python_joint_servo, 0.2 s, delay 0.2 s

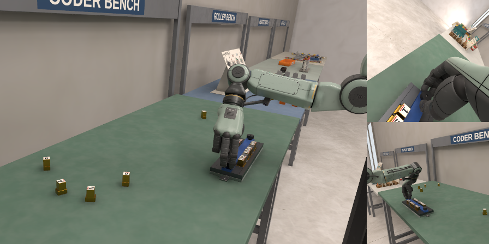R joints 58 12 83 37 -97 -92, 407 -303 911, 0 0 -100, 80 61 0, 17, tips 19 38 147, 31 74 149, 8 75 149, -14 49 76. Torso joints 825. Base. Camera 1103 350 1323, -59 -75 -31, -80 59 9
arm.servo_j([1.019, 0.202, 1.456, 0.645, -1.701, -1.597])
arm.gripper.move(0.017)
arm.move_thumb(0.019, 0.038, 0.147)
arm.move_index(0.031, 0.074, 0.149)
arm.move_middle(0.008, 0.075, 0.149)
arm.move_ring(-0.014, 0.049, 0.076)
torso.move(0.825)
base.move(0.000, 0.000, 0.000)

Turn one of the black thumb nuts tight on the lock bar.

arm.servo_j([1.014, 0.029, 1.674, 0.576, -1.410, -1.123])
arm.gripper.move(0.002)
arm.move_thumb(0.021, 0.052, 0.143)
arm.move_index(0.029, 0.066, 0.147)
arm.move_middle(0.007, 0.068, 0.147)
arm.move_ring(-0.014, 0.050, 0.071)
